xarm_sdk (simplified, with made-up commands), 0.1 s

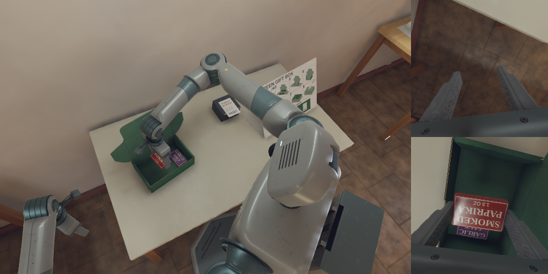R 548 -75 123, -1 0 -100, 96 -28 -1, 89. L 624 336 159, 0 0 -100, -100 0 0, 64. Base. Camera 147 270 1149, 24 -46 -85, -85 -52 4
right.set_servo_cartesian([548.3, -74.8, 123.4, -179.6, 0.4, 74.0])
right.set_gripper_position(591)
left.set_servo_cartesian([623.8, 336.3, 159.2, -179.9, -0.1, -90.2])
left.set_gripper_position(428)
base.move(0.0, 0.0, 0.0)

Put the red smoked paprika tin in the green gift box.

right.set_servo_cartesian([571.1, -25.3, 107.4, -179.9, 0.2, 69.8])
right.set_gripper_position(505)
left.set_servo_cartesian([623.6, 336.8, 159.0, -179.9, -0.2, -90.2])
